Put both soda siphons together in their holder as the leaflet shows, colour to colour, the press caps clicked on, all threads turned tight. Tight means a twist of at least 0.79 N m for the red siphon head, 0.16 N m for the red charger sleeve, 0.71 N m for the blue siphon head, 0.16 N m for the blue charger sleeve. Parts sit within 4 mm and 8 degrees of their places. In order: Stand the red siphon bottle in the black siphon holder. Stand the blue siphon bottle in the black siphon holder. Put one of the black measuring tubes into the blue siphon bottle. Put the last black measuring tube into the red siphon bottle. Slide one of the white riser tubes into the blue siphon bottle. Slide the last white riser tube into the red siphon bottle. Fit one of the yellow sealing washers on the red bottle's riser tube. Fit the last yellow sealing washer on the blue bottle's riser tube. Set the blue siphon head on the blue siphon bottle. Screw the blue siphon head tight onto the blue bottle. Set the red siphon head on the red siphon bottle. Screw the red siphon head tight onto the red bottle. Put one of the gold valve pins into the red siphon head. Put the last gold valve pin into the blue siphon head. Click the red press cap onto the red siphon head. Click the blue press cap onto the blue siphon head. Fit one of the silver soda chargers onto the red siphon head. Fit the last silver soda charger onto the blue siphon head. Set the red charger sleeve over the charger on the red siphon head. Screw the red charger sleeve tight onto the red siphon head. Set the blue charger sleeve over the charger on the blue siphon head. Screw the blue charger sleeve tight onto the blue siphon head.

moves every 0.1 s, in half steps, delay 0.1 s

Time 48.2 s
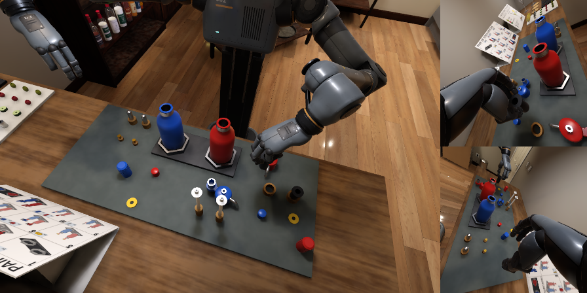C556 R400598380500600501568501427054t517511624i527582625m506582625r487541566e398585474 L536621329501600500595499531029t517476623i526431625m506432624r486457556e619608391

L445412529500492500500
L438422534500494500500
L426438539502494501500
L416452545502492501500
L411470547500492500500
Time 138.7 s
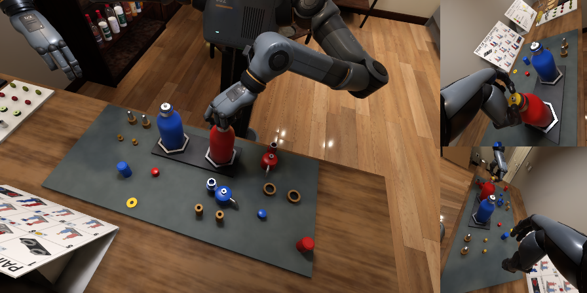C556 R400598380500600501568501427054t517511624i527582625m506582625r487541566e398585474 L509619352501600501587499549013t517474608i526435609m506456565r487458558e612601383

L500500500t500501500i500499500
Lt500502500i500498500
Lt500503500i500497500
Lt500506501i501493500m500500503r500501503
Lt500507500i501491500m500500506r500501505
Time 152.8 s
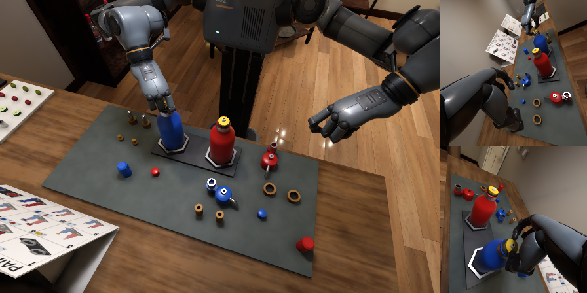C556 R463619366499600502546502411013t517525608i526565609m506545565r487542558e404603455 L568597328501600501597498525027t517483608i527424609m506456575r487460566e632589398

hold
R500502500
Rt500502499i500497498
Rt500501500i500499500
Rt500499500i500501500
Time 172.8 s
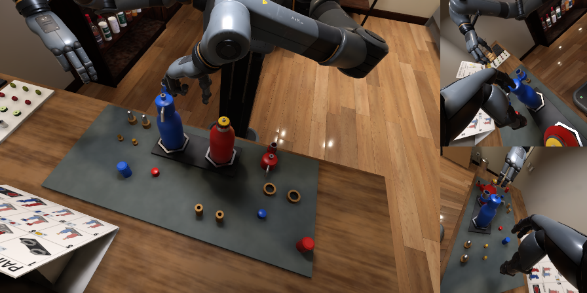C556 R412597379499600501569502428074t517503624i528594625m506593624r487541566e399594470 L489599357503600500593497462068t516496623i527411624m506411625r487459566e589574371

R599502477499456497500t500501499i500496500r500500501 L598494462501474498500e588492535
R601500478500452500500t500499500i500499500m500499500e516514429 L603494463501474498500
R601498478500450500500t500504500i500496500m500498500r500500498e521506429 L603492461500474500500
R593496480498454499500t500501500i500499500m500499500r500500499 L603490463500476500500
R584502484501458498500t500505500i500498500m500497500r500500498 L602494464500476500500
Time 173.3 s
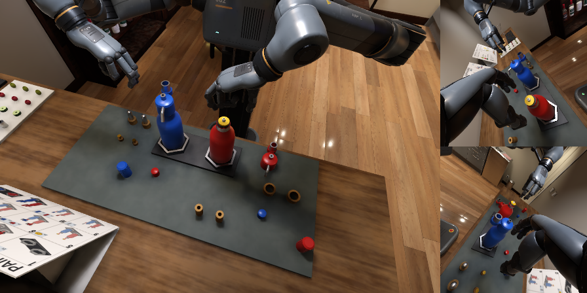C556 R439598373499600500592501460068t517504624i527588625m506589624r487541567e403595453 L516597347502600501599498486068t516496623i527411624m506411625r487459566e614571381

R572502485501462498500t500499500i500501500m500500501r500500501 L600492463500474500500
R565502485498466499500m500501500 L600492463500474500500
R557504488498474499500m500501500e516486466 L598492462500476500500
R546508491500480500500e508476477 L592494466500478500500
R535510494500488500500 L585494469500478500500
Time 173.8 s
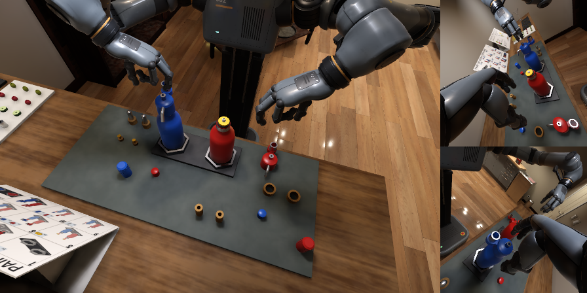C556 R460599368500600500600500495066t517506624i527588625m506588625r487541567e410594437 L546595336501600501599499512068t516496623i527411624m506411625r487459566e631567398

R523514496 L574496472499480497500
R511512497 L566498475499486497500
R503506499 L557502479500492500500
L546508482
R500500500 L534514487
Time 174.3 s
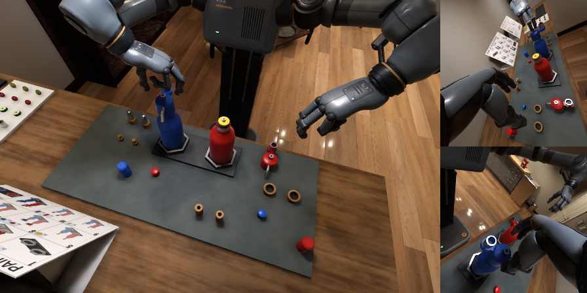C556 R465601367500600500600500499066t517506624i527588625m506588625r487541567e411594436 L564595330501600501597499525068t516496623i527411624m506411625r487459566e636564405

L523514492
hold
hold
hold
hold
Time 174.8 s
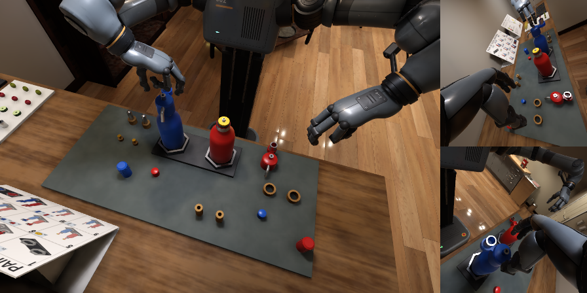C556 R465601367500600500600500499066t517506624i527588625m506588625r487541567e411594436 L568597328501600501597499525068t516496623i527411624m506411625r487459566e636564406

R500512500
R497526501
R497536501 L500500500
R496540500
R497538501
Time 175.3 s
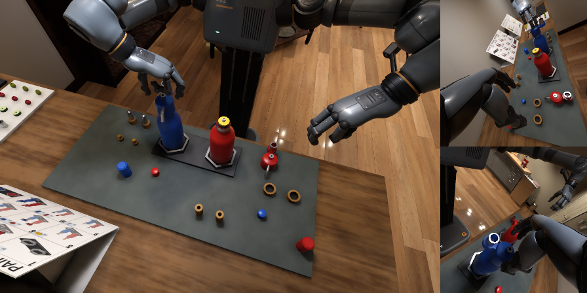C556 R465606367500600500600500499066t517506624i527588625m506588625r487541567e411597437 L568597328501600501597499525068t516496623i527411624m506411625r487459566e636564405

R499532502
R500526500
R500520500t500501500i500497500m500497500
Rt500503500i500495500m500495500
R500502500m500495500
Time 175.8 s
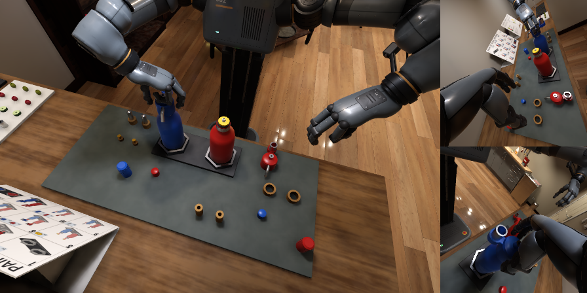C556 R464615367500600500600500499064t517506624i527586625m506587625r487541567e410601440 L568597328501600501597499525068t516496623i527411624m506411625r487459566e636564405

R500500500501500498500t500504500i500495500m500495500
Rt500503500i500495500m500495500
Rt500503500i500495500m500495500
Rt500503500i500495500m500495500
Rt500504500i500495500m500495500
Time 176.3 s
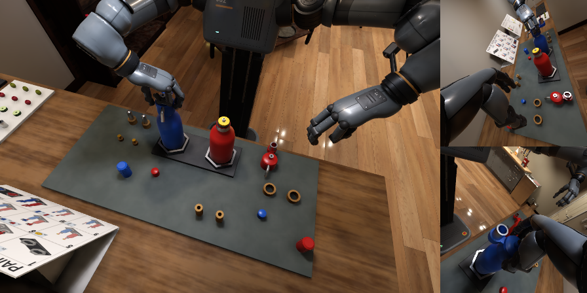C556 R464615367501600501600499499053t517510624i526579625m506580625r487541567e410601439 L568597328501600501597499525068t516496623i527411624m506411625r487459566e636564405

Rt500504500i500501500m500499500
Ri500498500m500498499
Rt501516498i499492499m500492498r500500498
Rt502526495i499485498m500486496r500500497
Rt502529493i499484497m500485495
Rt502531493i499482496m500483495r500500497
R500500500500502500500m500483495r500500497
R500500500500518500500
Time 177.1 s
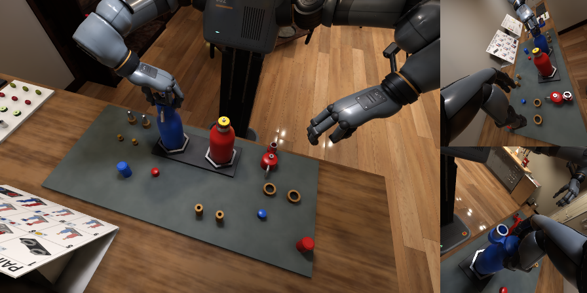C556 R464615367501600501600499498045t517514624i526576625m506576624r487541563e410601440 L568597328501600501597499525068t516496623i527411624m506411625r487459566e636564405

R500500500499540502500r500500497
R500500500499564502500
R500502500500584500500
R500502500500598500500t505531492i499484497r500501497
R500502500500604500500
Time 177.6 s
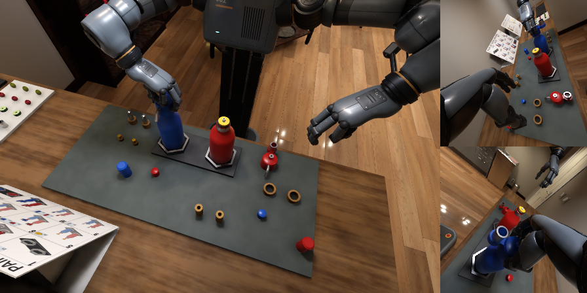C556 R465615367500600501585501447045t515514624i526575624m506576624r487541560e405600452 L568597328501600501597499525068t516496623i527411624m506411625r487459566e636564405

R500502500500606500500
R500502500500606500500
R500502500500606500500t506531493r500501499
R498502499500606500500
R498502499500608500500
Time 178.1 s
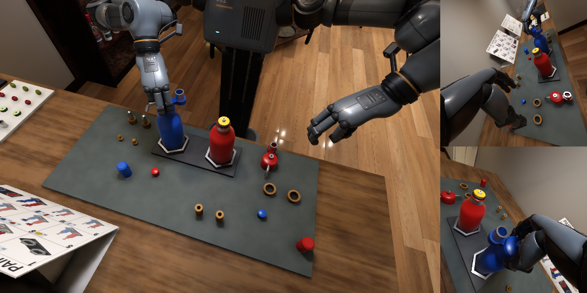C556 R465615367500600501512501401045t515514623i526575624m506576624r487542557e403598454 L569597328501600501597499525068t516496623i527411624m506411625r487459566e636564405

R500502500500606500500e539496416
R503502499502596501500e532462422
R503502499502586501500e527422430
R503502499504584502500e522378444 Le500500500
R502502501504584500500e529358452
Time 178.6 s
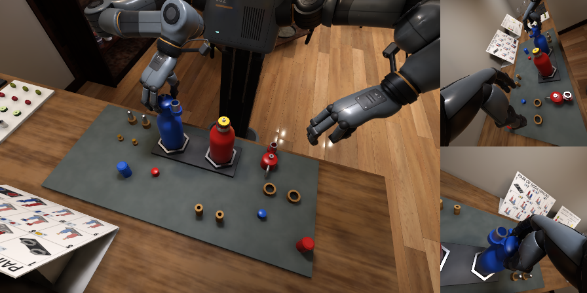C556 R465615367501600500428500431045t515514623i526575625m506576624r486543556e410590436 L568597328501600501597499525068t516496623i527411624m506411625r487459566e636564405

R500502500503578499500e536376463
R500500500502562501500e539410471
R502500501503542499500e529448480
R502500501503522499500
Rt507531493
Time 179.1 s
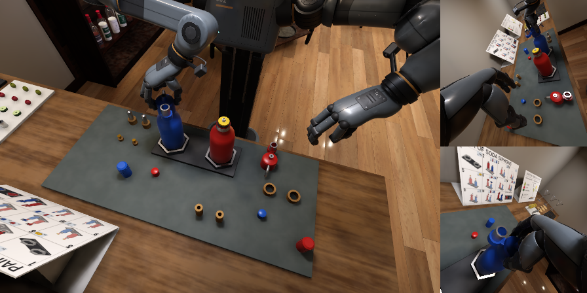C556 R464615367499600500401499485045t516514623i526575625m506576624r486543556e418563427 L569597328501600501597499525068t516496623i527411624m506411625r487459566e636564406

hold
hold
Rt503518498i499491499m500491498
Rt499502500i500499500m500499500
Rt499499500i500501500m500501500
Rt499499500i500501500m500502500
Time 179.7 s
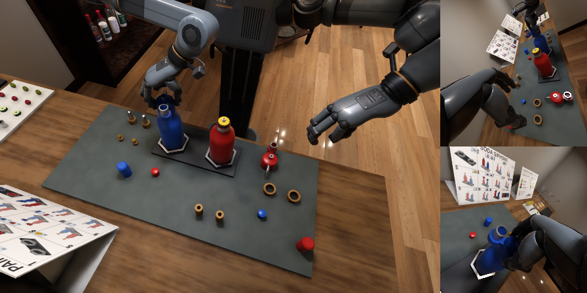C556 R464615367499600501401500488048t517512624i526577625m506577625r486543556e419563426 L568597328501600501597499525068t516496623i527411624m506411625r487459566e636564406

Rt500499500i500502500m500502500
Rt500498500i500502500m500502500
Rt500494500i501508500m500507500r500499503
Rt500492500i501512500m500512500r500498506
Rt500495500i501508500r500498508
Ri500503500m500504500r500499506
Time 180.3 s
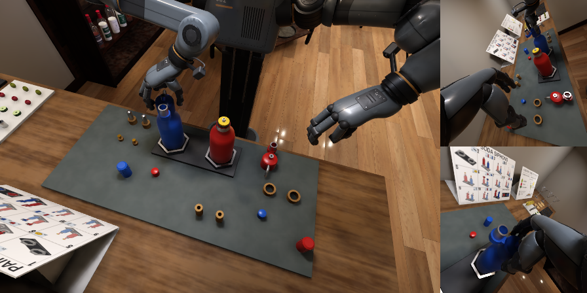C556 R464615367500600501401500488066t516506624i527588625m506588625r487541560e419563426 L568597328501600501597499525068t516496623i527411624m506411625r487459566e636564406

R498494499i500499500m500499500r500500504e500486504
R500478500e502468508
R500462500r500500502e509454509
R499452502m500499500e507454513
R499452502500496500500
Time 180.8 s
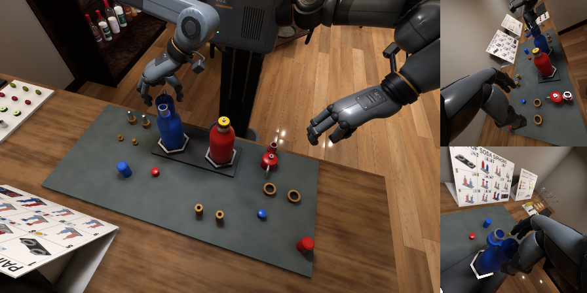C556 R464608367500600501401500488067t516505624i527588625m506589625r487540567e420554428 L568597328501600501597499525068t516496623i527411624m506411625r487459566e636564406

R500462500500488500500
R500478500500474500500
R500490500500452500500
R499498502500428500500
R499500502500410500500e451508569
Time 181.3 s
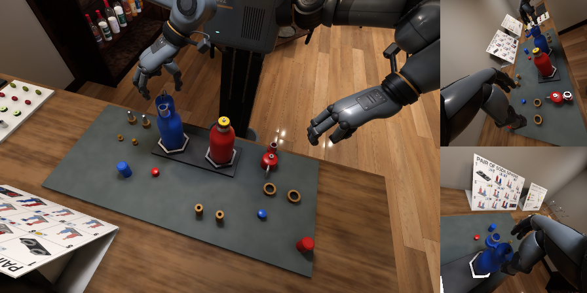C556 R464603366500600501408500461067t516505624i527588625m506588625r487540567e418552432 L569597328501600501597499525068t516496623i527411624m506411625r487459566e636564406

R501498503498402499500
R500498504498398499500
R499498502500396500500
R500498500500396500500e470508584
R500500500499398497500
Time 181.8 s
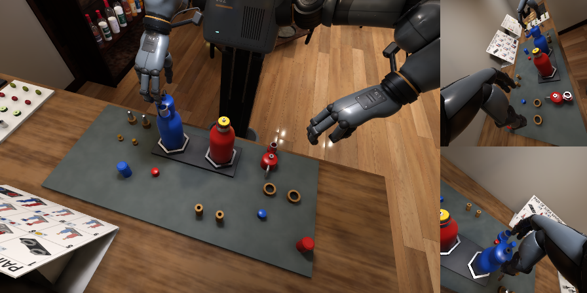C556 R465603367499600501477501403067t516505624i527588625m506588625r487540567e405556453 L568597328501600501597499525068t516496623i527411624m506411625r487459566e636564406

R499500502499402497500
R499498502499404497500
R498498499499404497500
R498498499501404498500
R500498500501402498500e507510454
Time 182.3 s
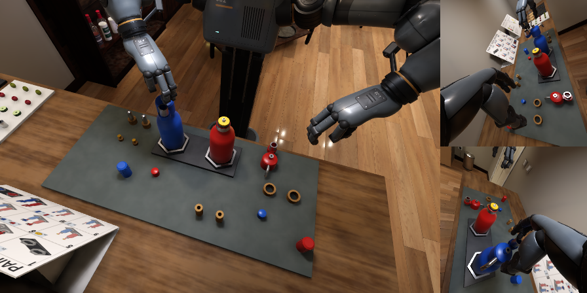C556 R464602367499600500570501429067t516505624i527588625m506588625r487540567e403559461 L568597328501600501597499525068t516496623i527411624m506411625r487459566e636564406

R501498498501402498500
R503498499501408498500
R502500501503418499500
R502500501503434499500
R502498501503452499500
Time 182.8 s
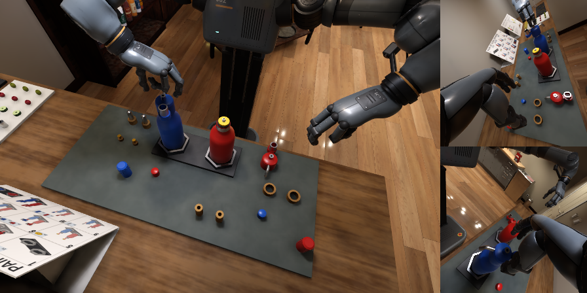C556 R464602367500600500600500501067t516505624i527588625m506588625r487540567e406564444 L568597328501600501597499525068t516496623i527411624m506411625r487459566e636564406

R499498502502476501500
R499500502
R501500503500500500500
hold
hold
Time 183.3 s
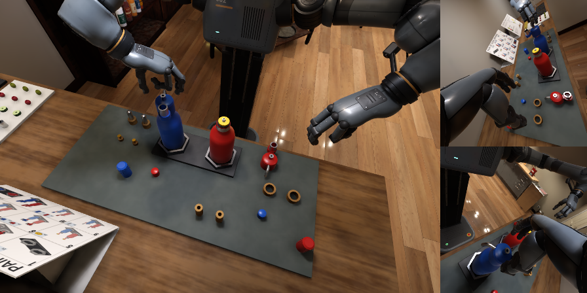C556 R464602367500600500599500511067t516505624i527588625m506588625r487540567e408565441 L568597328501600501597499525068t516496623i527411624m506411625r487459566e636564406

R500504500
R500518500
R499536502e498506499
R499546502e497508501
R500546500500500500500e497512501
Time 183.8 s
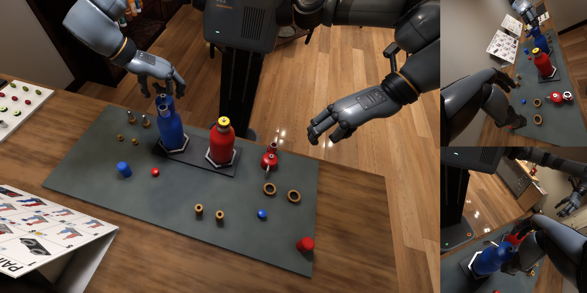C556 R464609368500600501599500511067t516505624i527588625m506588625r487540567e407566442 L568597328501600501597499525068t516496623i527411624m506411625r487459566e636564406

R500540500
R500528500t500502500i500498500m500497500
R500514500t500504500i500496500m500495500
Ri500496500m500495500
Rt500504500i500496500m500495500
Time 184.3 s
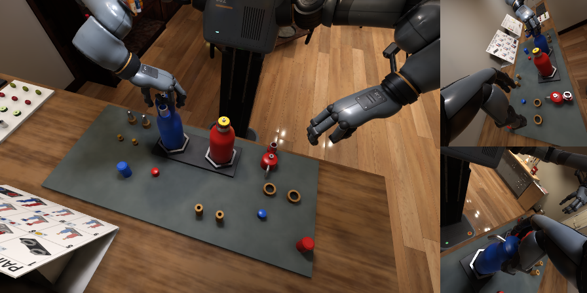C556 R464615367500600501599500511060t516508624i527585625m506584625r487540567e407569442 L568597328501600501597499525068t516496623i527411624m506411625r487459566e636564405

Rt500504500i500496500m500495500
Rt500504500i500495500m500495500
Rt500504500i500495500m500495500
Rt500504500i500495500m500495500
Rt500499500i500495500m500498500
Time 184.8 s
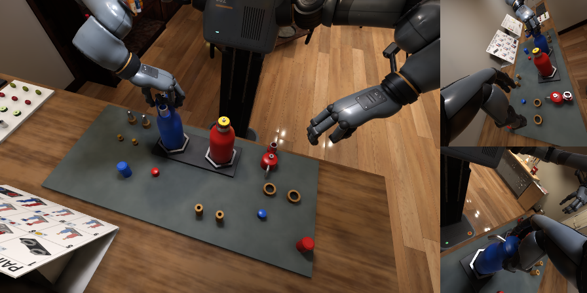C556 R464615368500600501599500511050t517512624i526579625m506578625r487540567e407569442 L568597328501600501597499525068t516496623i527411624m506411625r487459566e636564406

Ri499495500m500500499
Rt501506500i500497500m500496499
Rt501520498i500493499m500491498r500500497
Rt502530494i499488497m500486496
Rt502531493i499486497m500485496r500500497
Rt502532492i499484496m500483495r500500497
R502502501r500500497
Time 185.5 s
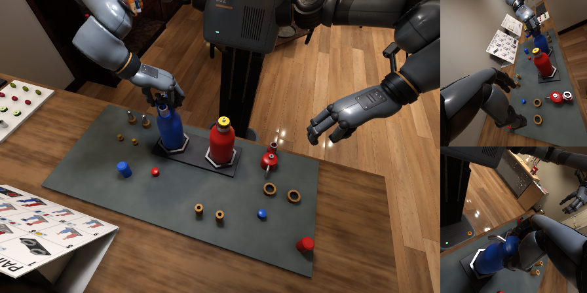C556 R464615368500600501599500511045t517515624i526576625m506576624r487540564e407569442 L568597328501600501597499525068t516496623i527411624m506411625r487459566e636564406

R502502501502502501500r500500497
R500502500502516501500i499484497r500500497
R500502500500536500500
R500502500500560500500i499485497r500501497
R498502499500578500500e482472563
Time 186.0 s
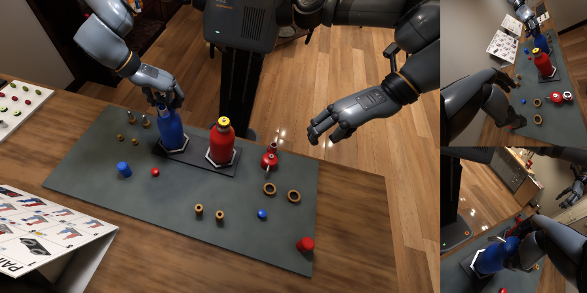C556 R464615368500600501600501492045t515514624i526575625m506576624r487540559e404567448 L569597328501600501597499525068t516496623i527411624m506411625r487459566e636564406

R498502499498590499500
R499504497498594499500t505531492r500501499
R499504497499594497500
R499502497501592498500
R498504499500590500500
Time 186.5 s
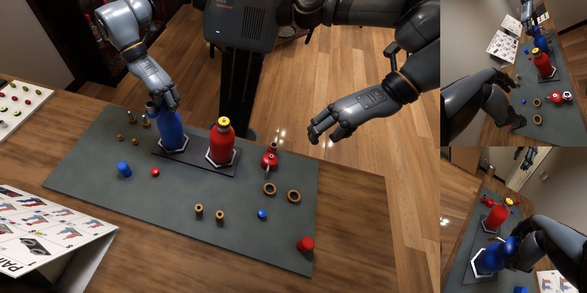C556 R465615367501600501561501421045t515514623i526575624m506576624r487542557e402561462 L569597329501600501597499525068t516496623i527411624m506411625r487459566e636564406

R498504499499590502500t506531493r500501499
R498504499500592500500
R498504499500596500500e511502451
R498504499500598500500
R498504499500600500500
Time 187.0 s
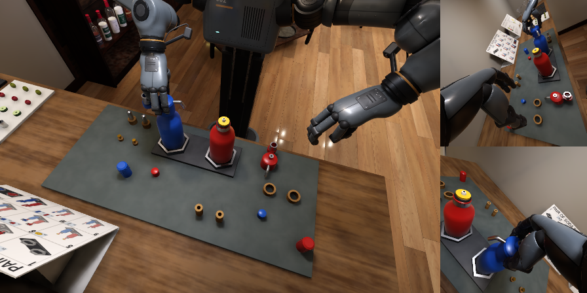C556 R464615367501600501488501401045t516514623i526575624m506576624r486543556e403561457 L568597328501600501597499525068t516496623i527411624m506411625r487459566e636564405

R498504499502600501500e536498410
R500504500502598501500
R500504500502592501500e551488419
R502504501502584501500e556462435
R502504501504570502500e555444453
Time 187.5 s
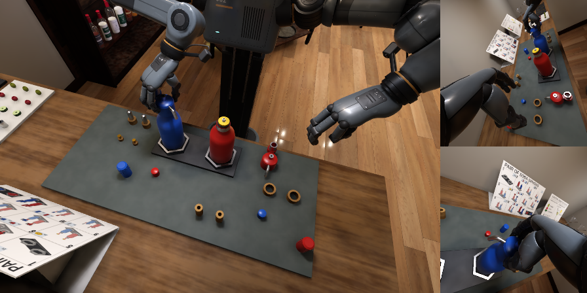C556 R464615367501600500415501448045t516514623i526575624m506576624r486543556e412560436 L568597328501600501597499525068t516496623i527411624m506411625r487459566e636564406

R502504501504556502500e550448468
R502502501502536501500e533466482
hold
hold
Rt505530494i499486497m500484496
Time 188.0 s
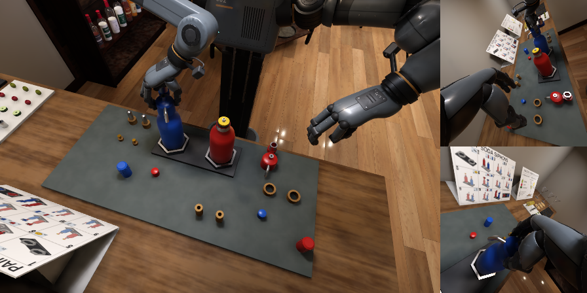C556 R464615367500600500401500488045t516514623i526575624m506576624r486543556e422550429 L568597328501600501597499525068t516496623i527411624m506411625r487459566e636564405

Rt502515498i499493499m500492498
Rt499500500i500501500m500500501
Rt500499500m500501500
Rt500499500i500501500m500501500
Rt500498500i500502500m500501499
Rt500497500i500503500m500503500
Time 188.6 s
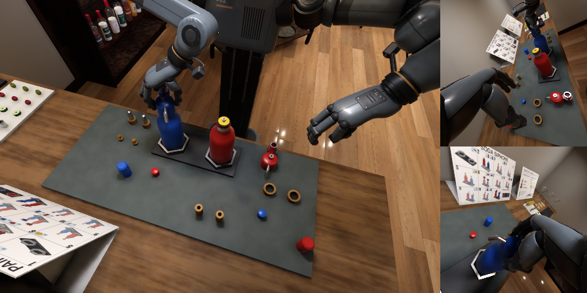C556 R464616367500600500401500488050t516512623i526578625m506579625r486543556e422550428 L568597328501600501597499525068t516496623i527411624m506411625r487459566e636564406

Rt501493500i501509500m500509500r500498504
Rt501493500i501510500m500512500r500499505
R500500500t501496500i501507500m500507500r500499505
Rm500502500r500499506
Rr500499505
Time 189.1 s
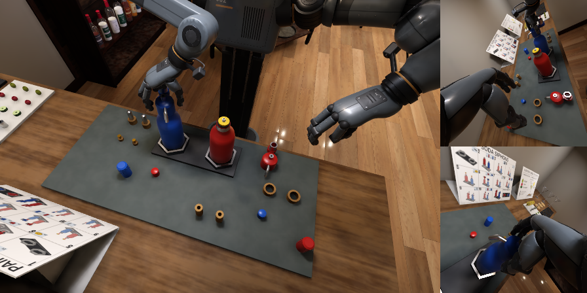C556 R464616367500600500401500488067t517505623i527588625m506589625r487542561e422550428 L569597328501600501597499525068t516496623i527411624m506411625r487459566e636564406

Rr500498504
R500490500r500500503e504486505
R500476500r500500503e510468510
R501460503r500500501e513458514
R501450503e513454518
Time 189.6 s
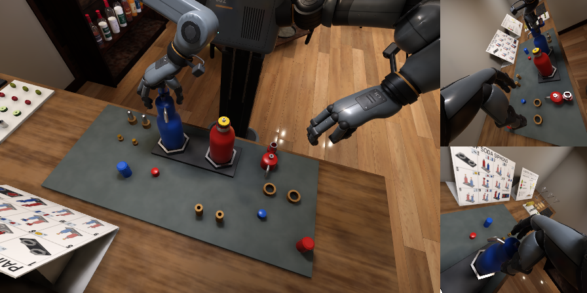C556 R464612367500600500401500488067t517505623i527588625m506588625r487540567e423547429 L568597328501600501597499525068t516496623i527411624m506411625r487459566e636565406

R500454500500496500500e508464518
R500466500500488500500e499480518
R498480499500470500500
R498492499500446500500
R499498502500424500500
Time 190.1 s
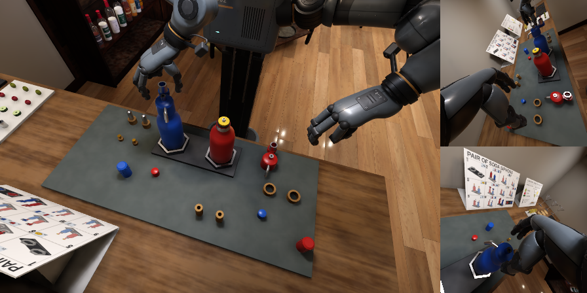C556 R464603366500600500404500471067t517505623i527588625m506588625r487540567e423539435 L569597328501600501597499525068t516496623i527411624m506411625r487459566e636564406

R499500502498408499500
R499498502498400499500
R499498502500396500500
R499500502500396500500
R499500502498396499500
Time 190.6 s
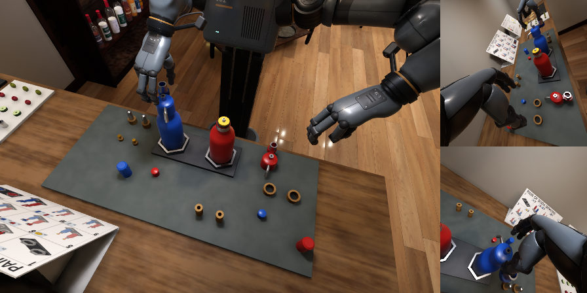C556 R464603367500600501462501407067t517505623i527588625m506588625r487540567e410546452 L568597328501600501597499525068t516496623i527411624m506411625r487459566e636564406

R500498500499400497500
R500498500499406497500e491506536
R500498500499410497500
R500498500498412499500
R500498500500412500500e496524470
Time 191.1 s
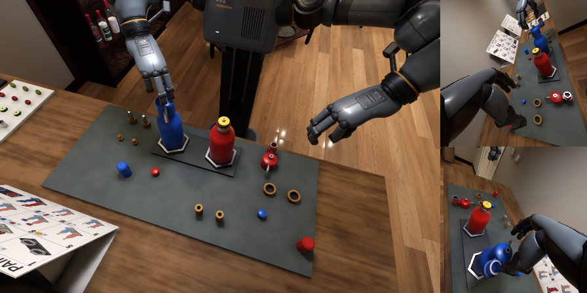C556 R464603367500600501550501413067t517505623i527588625m506588625r487540567e405550465 L568597328501600501597499525068t516496623i527411624m506411625r487459566e636564406

R498500499503408499500
R500500500504402497500
R503498499501406498500
R502498501501414498500
R502500501503430499500
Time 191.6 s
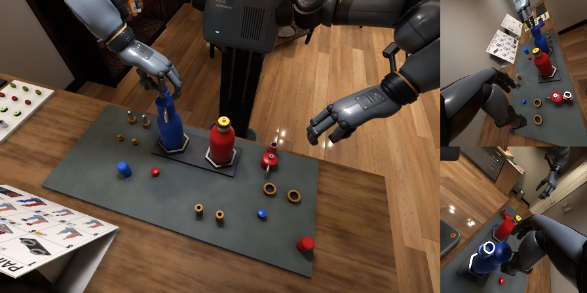C556 R464603367500600500599500489067t517505623i527588625m506588625r487540567e406558448 L568597328501600501597499525068t516496623i527411624m506411625r487459566e636564406

R502500501503448499500e520508451
R501500503503470499500
hold
hold
hold
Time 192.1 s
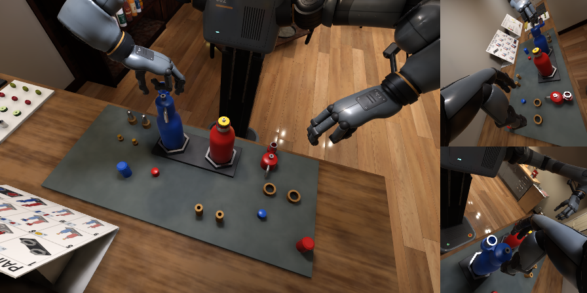C556 R464603367500600501599499514067t517505623i527588625m506588625r487540567e409559442 L568597328501600501597499525068t516496623i527411624m506411625r487459566e636564406

hold
hold
R500518500
R500536500
R500546500
R500546500
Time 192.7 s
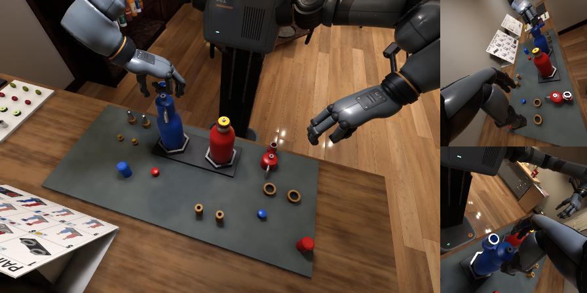C556 R464606367500600502599500514067t517505623i527588625m506588625r487540567e409560442 L569597328501600501597499525068t516496623i527411624m506411625r487459566e636564406

R500538500499500502500
R500528500t500503500i500497500m500497500
R501516503t500506500i500495500m500495500
Rm500495500
Rt500505500i500495500m500495500
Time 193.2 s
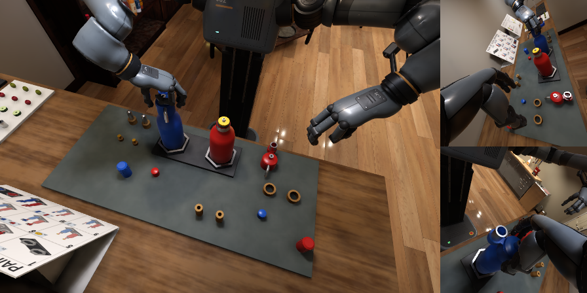C556 R464615368500600501599500514062t517507623i527585625m506586625r487540567e408564441 L568597328501600501597499525068t516496623i527411624m506411625r487459566e636564406

Rt500504500i500495500m500495500
Rt500504500i500495500m500495500
Rt500504500i500495500m500495500
Rt500499500i500495500m500495500
Rt500499500i500499500m500499500
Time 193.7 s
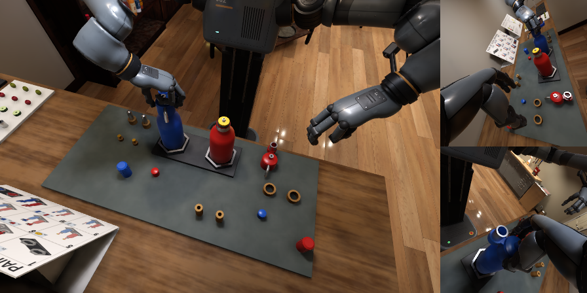C556 R464615368500600501599500514049t517512624i526577625m506578625r487540567e408564441 L568597328501600501597499525068t516496623i527411624m506411625r487459566e636564406

Rt501512499i500496500m500495499r500500498
Rt502524496i499491498m500491497r500500497
Rt502532493i499486497m500486496r500500497
Rr500500497
Rt502531493i499484497m500484496r500500497
R501500498500502500500r500500497
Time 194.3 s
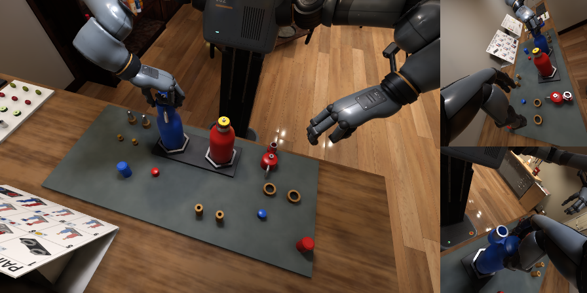C556 R464615368500600501599500514045t517515623i526577624m506577625r487540564e408564441 L568597328501600501597499525068t516496623i527411624m506411625r487459566e636564406

R501500498500518500500r500500497
R500502500500538500500e488488530
R500502500500560500500r500501497
R501502498500576500500
R499502497498588499500e486472568
